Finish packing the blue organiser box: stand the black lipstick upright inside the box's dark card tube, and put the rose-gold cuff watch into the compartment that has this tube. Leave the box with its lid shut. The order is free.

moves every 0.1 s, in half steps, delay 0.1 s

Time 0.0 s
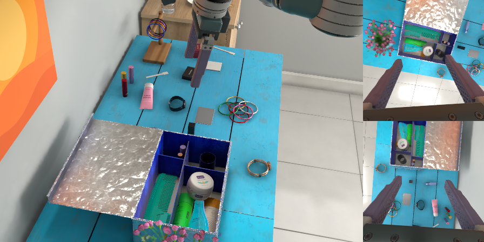C540 R501625529491591459402499519080e540591592 L511627448483598508486489598080e563567406

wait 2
L495504504503496499500
L488510509505492499500
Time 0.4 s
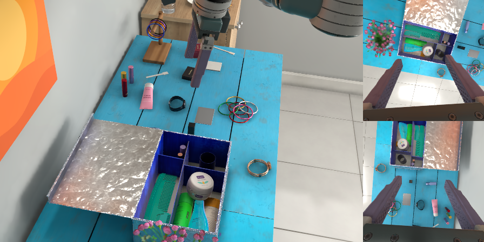C540 R501625529491591459402499519080e540591592 L511627448483598508486489598080e563567406

L479520516510488499500
L471528522513482498500
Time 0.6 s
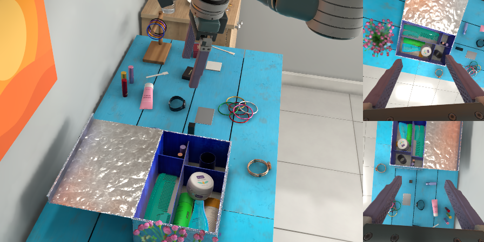C540 R501625529491591459402499519080e540591592 L510628449484598510483487598080e562568406

L465536528514476496500
L461546535517470494500
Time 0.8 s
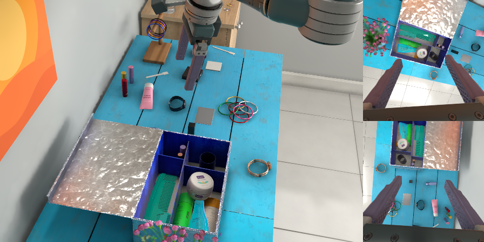C540 R501625529491591459402499519080e540591592 L507631452484598514476483596080e559570407

L459556543519466490500
L458568552520464489500
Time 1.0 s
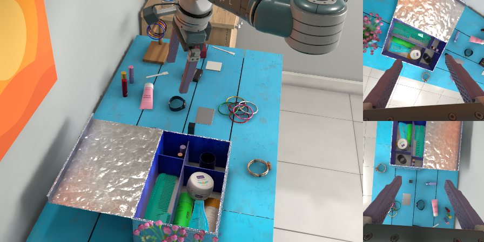C540 R501625529491591460402499519080e540591592 L503636455485597518465478591080e555575407

L463578560520462486500
L470588568519458483500e451566537
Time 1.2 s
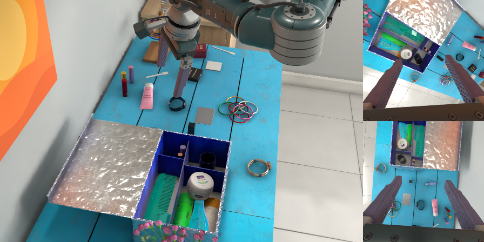C540 R501625529491591460402499519080e540591592 L499643461487596523453474584080e550581410

L478594575515456481500
L484600583514458480500
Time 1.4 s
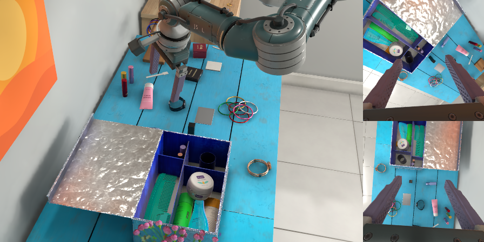C540 R501625529491591460402499519080e540591592 L496652468490596527440472575080e545588413

L499606590512458479500
L511606594509460477500
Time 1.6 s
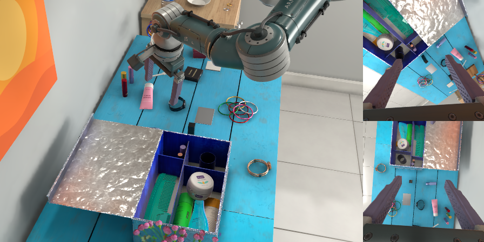C540 R501625529491591460402499519080e540591592 L495663476493595530428474564080e540596419

L523604596506462478500e474568573
L533598600503466479500e481562577
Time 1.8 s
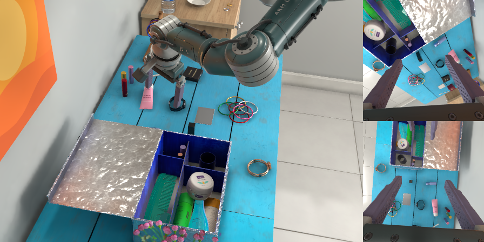C540 R501625529491591460402499519080e540591592 L496673486496595532418479552080e537603425

L541590597502468480500e490556577
L548580597501472482500e497552577
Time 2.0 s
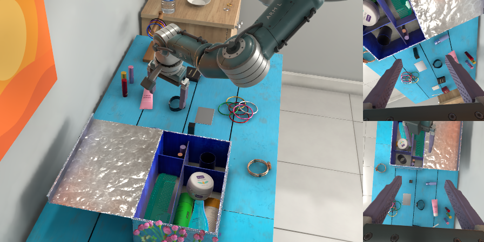C540 R501625529491591460402499519080e540591592 L499683495500594533411485542080e535610433

L550568589500476484500e502544573
L552558583501480487500e507538568
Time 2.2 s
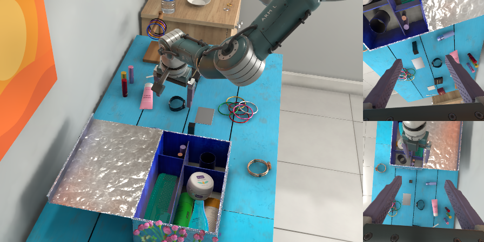C540 R501625529491591460402499519080e540591592 L504691505502594533406490534080e534615441

L548546574500482488500e509530561
L544538564498486492500e510524554
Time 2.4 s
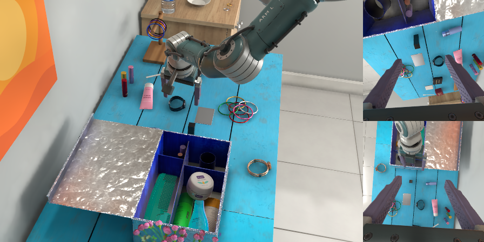C540 R501625529491591460402499519080e540591592 L509696513505594534404495527080e535619448

L538528554500488493500e511518545
L530520540500492496500e509512533
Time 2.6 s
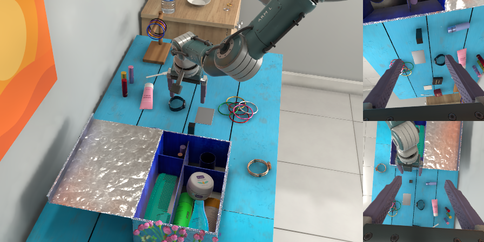C540 R501625529491591460402499519080e540591592 L514700520506594533403498523080e536622454

L522512526499494497500
L512506516
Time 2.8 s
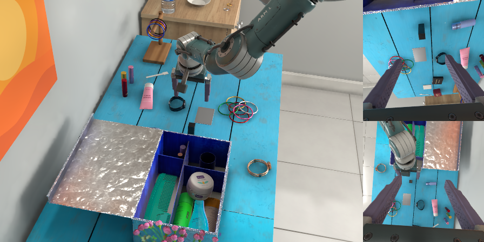C540 R501625529491591460402499519080e540591592 L516702523507594534402500520080e536623458

hold
hold
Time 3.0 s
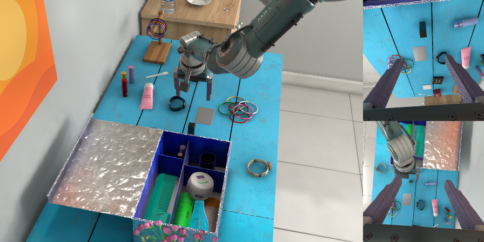C540 R501625529491591459402499519080e540591592 L517702525506594533402500519080e537624459

hold
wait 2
R500506500 L500506500
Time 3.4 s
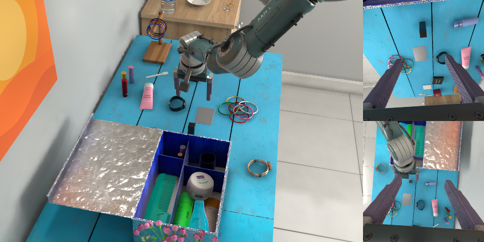C540 R501625529491591459402499519080e540591592 L517702525506594533402500519080e537624459

R500520500e500518500 L500520500e500518500
R500538500e500536500 L500538500e500536500
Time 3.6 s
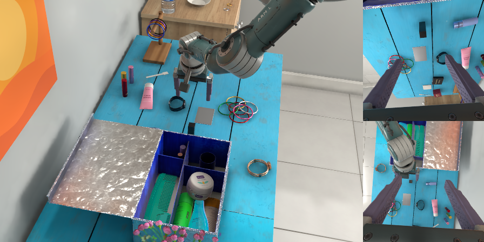C540 R501626529491591459402499519080e540591592 L517703525506594533402500519080e537624459

R500552500e500550500 L500552500e502548501
R500554500e502552501 L500556500e501548505
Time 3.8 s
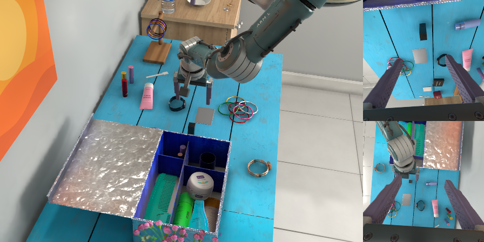C540 R501630529491591459402499519080e540595592 L517708524506594533402500519080e537627460

R500552500e502550501 L502552501e501546503
R500546500e500546500 L500546500e500546500
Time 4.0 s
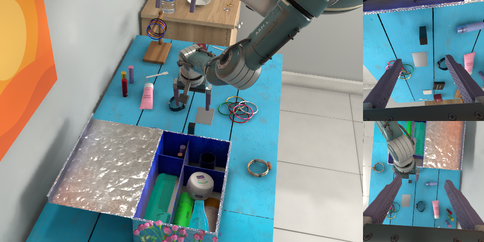C540 R501636529491591459402499519080e541600592 L517713524506594533402500519080e537632460

R500544500e500544500 L499544502e501546498
R500540500e498542499 L500540500e499546497
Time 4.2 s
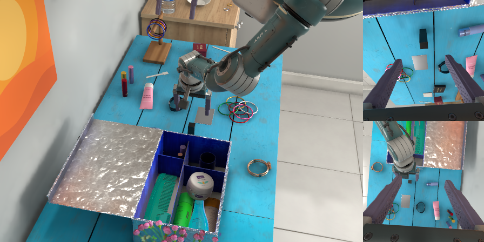C540 R501641529491591459402499519080e541605592 L517718524506594533402500519080e537636460

R500528500e498536499 L500528500e498540492
hold
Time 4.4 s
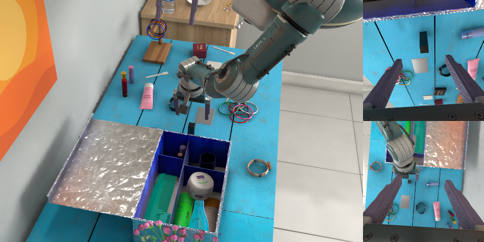C540 R501645529491591460402499519080e541609592 L517722525506594533402500519080e537641460

hold
hold
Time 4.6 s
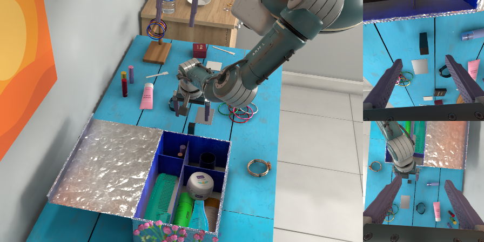C540 R501645529491591459402499519080e540612592 L517722524506594533402500519080e537644459

hold
hold
R503502518 L501518505501500498497
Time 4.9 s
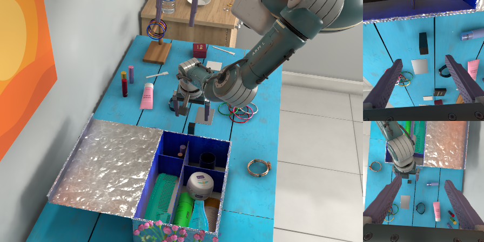C540 R501645529491591459402499519080e540611592 L517722524506594533402500519080e537644459

R508502539 L502538513
R512500563 L503554518
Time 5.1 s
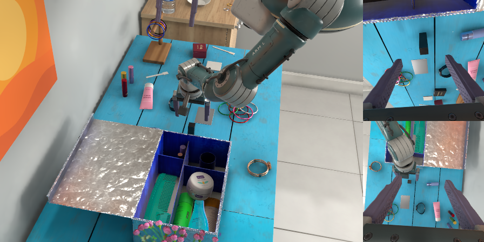C540 R501645529491591459402499519080e541611593 L517723525507594533402500519080e537644460

R515500573 L503556518500502500497
R514500568 L503550515499502502497
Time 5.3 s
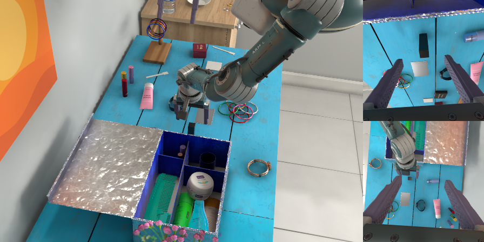C540 R502645535491591459402499519080e543612597 L517729527507594534402501519077e538645465

R511502550 L502538513
R504500525 L500520507500498500497
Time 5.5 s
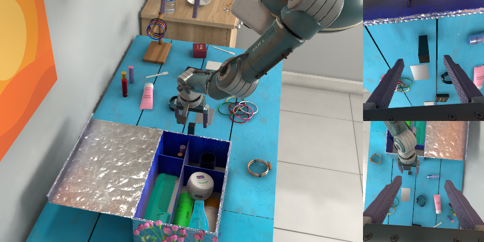C540 R504645543491591459402499519080e547612602 L518734528508594534402501520074e539645471

L499508502500498500500
R500500500 L498502499500500500497
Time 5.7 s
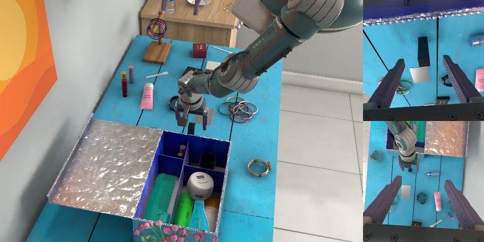C540 R505645546491591459402499519080e549611604 L518736529507594534402500520071e540645475

hold
L500500500500500500497
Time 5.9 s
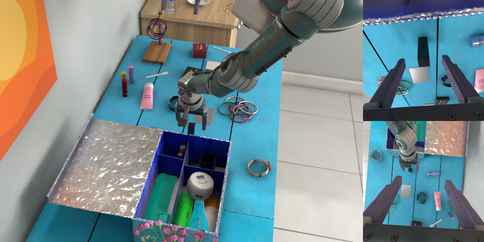C540 R505645546491591459402499519080e549611604 L518737529507594534402500520068e540645475

hold
L500500500500500500497
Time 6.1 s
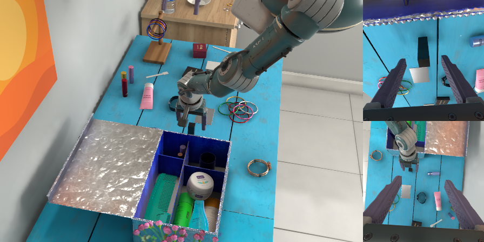C540 R505645546491591459402499519080e549611604 L518737529507594534402500520065e540645475

hold
L500500500500500500497
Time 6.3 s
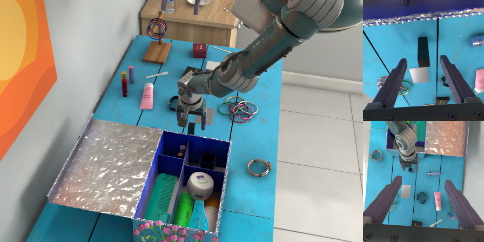C540 R505645546491591459402499519080e549611604 L518737529507594534402500520062e540645475

hold
L500500500500500500497
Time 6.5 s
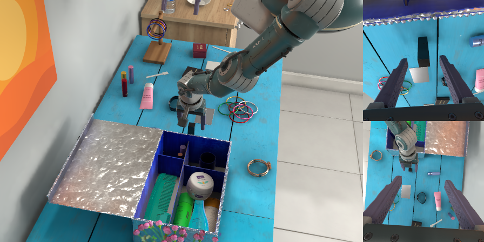C540 R505645546491591459402499519080e549611604 L518737529507594534402500520059e540645475

hold
L500500500500500500497
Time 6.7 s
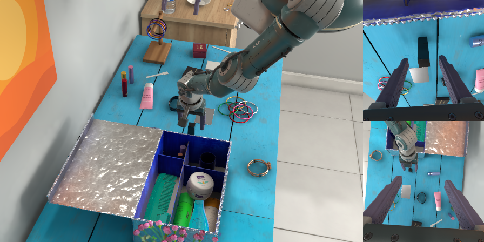C540 R505645546491591459402499519080e549611604 L518737529507594534402500520056e540645475

hold
L500500500500500500497
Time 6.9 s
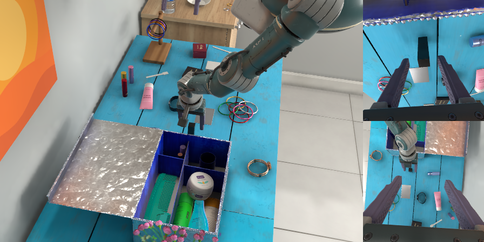C540 R505645546491591459402499519080e549611604 L518737529507594534402500520053e540645475

hold
L500500500500500500497
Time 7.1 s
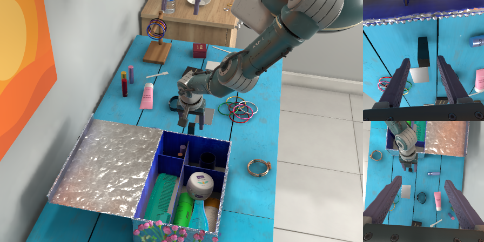C540 R505645546491591459402499519080e549611604 L518737529507594534402500520050e540645475

hold
L500500500500500500497
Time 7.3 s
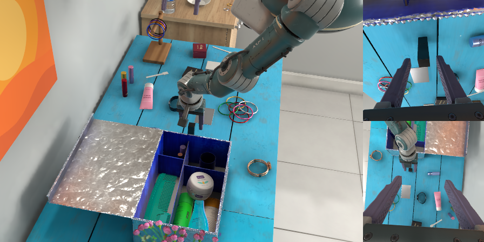C540 R505645546491591459402499519080e549611604 L518737529507594534402500520047e540645475

hold
L500500500500500500497
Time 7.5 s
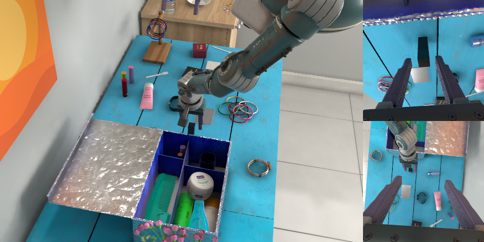C540 R505645546491591459402499519080e549611604 L518737529507594534402500520044e540645475

hold
L500500500500500500497
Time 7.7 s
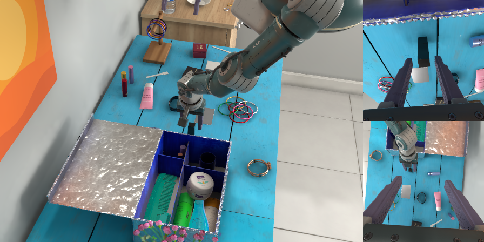C540 R505645546491591459402499519080e549611604 L518737529507594534402500520041e540645475

hold
L500500500500500500497
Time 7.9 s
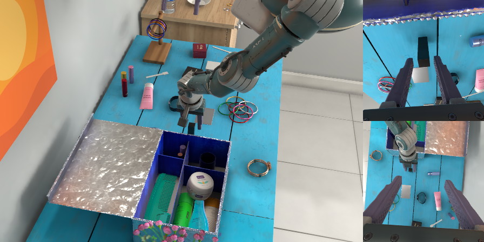C540 R505645546491591459402499519080e549611604 L518737529507594534402500520038e540645475

hold
L500500500500500500497
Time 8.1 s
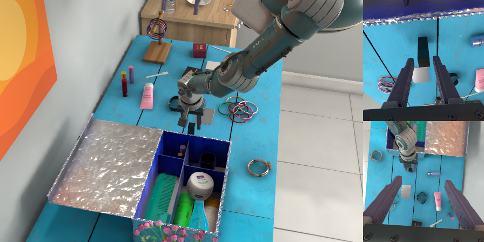C540 R505645546491591459402499519080e549611604 L518737529507594534402500520035e540645475

hold
L500500500500500500497
